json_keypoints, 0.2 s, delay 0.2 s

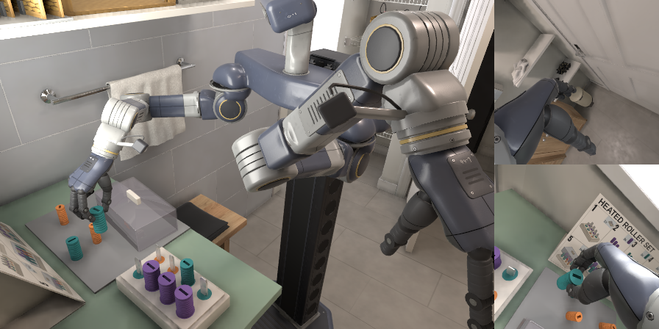R 554 -125 195, 1 3 -100, 98 22 2, 24, tips 15 28 125, 24 67 126, 6 66 125, -10 43 56, -22 41 51. L 420 546 455, -1 0 -100, -26 -97 0, 96, tips 15 12 123, 21 -106 124, 4 -106 125, -13 -107 122, -28 -104 102. Base. Camera 725 605 736, -57 -64 -51, -76 65 3
{"right": {"points": [552.7, -127.7, 315.2, 532.9, -129.5, 194.9, 575.8, -119.8, 195.7], "thumb": [14.7, 27.6, 124.6], "index": [23.8, 66.7, 125.7], "middle": [5.7, 66.4, 125.4], "ring": [-10.0, 42.7, 56.1], "little": [-21.7, 41.3, 51.2]}, "left": {"points": [421.1, 545.5, 575.4, 404.9, 490.0, 455.3, 435.2, 602.0, 455.5], "thumb": [15.1, 12.0, 123.1], "index": [21.1, -105.7, 124.2], "middle": [4.0, -106.2, 125.3], "ring": [-12.5, -106.9, 121.5], "little": [-28.1, -104.4, 102.2]}, "base": [0.0, 0.0, 0.000]}

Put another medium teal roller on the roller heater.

{"right": {"points": [519.4, -40.7, 304.9, 507.4, -38.2, 184.7, 536.3, -35.7, 185.4], "thumb": [15.1, 34.1, 123.0], "index": [22.9, 62.2, 124.8], "middle": [5.7, 62.9, 124.4], "ring": [-10.1, 43.0, 55.7], "little": [-21.3, 41.3, 51.3]}, "left": {"points": [421.1, 546.2, 575.1, 404.8, 490.6, 455.0, 435.2, 602.6, 455.2]}, "base": [0.2, 0.0, 0.000]}
